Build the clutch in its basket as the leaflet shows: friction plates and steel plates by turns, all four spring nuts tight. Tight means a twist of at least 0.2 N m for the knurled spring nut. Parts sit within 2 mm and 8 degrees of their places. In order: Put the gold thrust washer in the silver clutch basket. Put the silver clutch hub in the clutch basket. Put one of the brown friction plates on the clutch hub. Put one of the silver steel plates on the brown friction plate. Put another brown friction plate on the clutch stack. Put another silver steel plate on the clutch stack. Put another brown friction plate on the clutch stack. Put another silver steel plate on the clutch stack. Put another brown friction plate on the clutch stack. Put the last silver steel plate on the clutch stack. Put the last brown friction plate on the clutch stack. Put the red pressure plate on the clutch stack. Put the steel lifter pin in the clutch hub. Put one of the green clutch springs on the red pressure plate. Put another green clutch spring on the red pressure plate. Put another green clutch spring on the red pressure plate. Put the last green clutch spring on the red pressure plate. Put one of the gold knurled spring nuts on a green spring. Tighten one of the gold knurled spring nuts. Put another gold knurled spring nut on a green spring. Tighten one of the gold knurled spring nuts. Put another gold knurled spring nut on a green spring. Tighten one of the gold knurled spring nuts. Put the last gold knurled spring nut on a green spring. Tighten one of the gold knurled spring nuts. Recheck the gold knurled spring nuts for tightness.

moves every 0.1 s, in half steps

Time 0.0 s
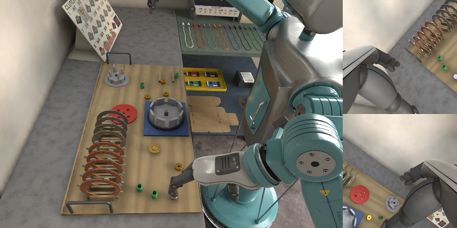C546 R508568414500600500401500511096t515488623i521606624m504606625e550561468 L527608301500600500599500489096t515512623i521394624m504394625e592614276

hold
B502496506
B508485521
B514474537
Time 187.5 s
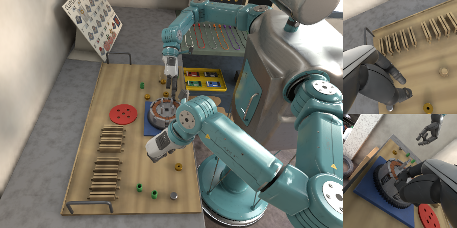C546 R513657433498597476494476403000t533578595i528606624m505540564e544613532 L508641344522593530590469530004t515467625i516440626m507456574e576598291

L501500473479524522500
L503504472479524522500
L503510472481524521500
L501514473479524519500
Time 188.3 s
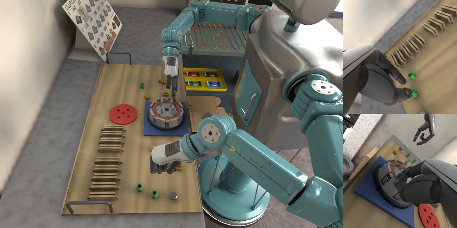C546 R513657433498597476494476403000t533578595i528606624m505540564e544613532 L508645333501600500600499504004t515467625i516440626m507456574e589599287

hold
L499502498500500500500
hold
hold
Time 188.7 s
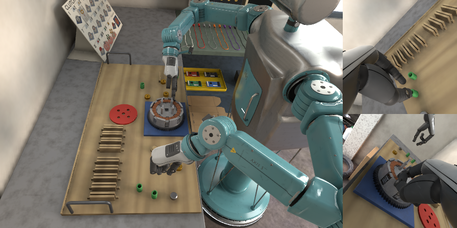C546 R513657433498597476494476403000t533578595i528606624m505540564e544613532 L508646333500600500600500504004t515467625i516440626m507456574e589600287

R500502500
R500506500
R500508500
R500510500
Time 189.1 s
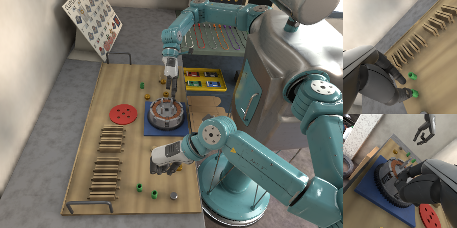C546 R513658433498597476494476403000t533578595i528606624m505540564e544613532 L508646333500600500600500504004t515467625i516440626m507456574e589600287

R500510500
R500510500
R502510499i500504497
R502510499i500504497
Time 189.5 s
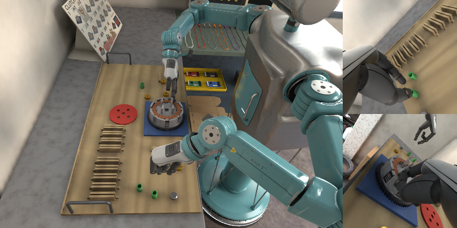C546 R513660433498597476494476403000t533578595i528607624m505540564e544614532 L508646333500600500600500504004t515467625i516440626m507456574e589599287

R500498500i500504496
Ri501504496
Ri501503496
Ri501501498
